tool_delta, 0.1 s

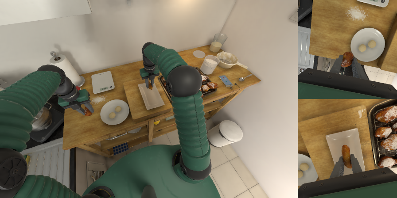R 6 577 491, 1 100 -1, 95 -1 32, 23. L -326 526 270, 0 100 0, 94 0 33, 31. Base. Camera 1611, 0 83 55, 100 0 0

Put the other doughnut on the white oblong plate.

R516499529500501500499 L500506501500500500499 B500500500
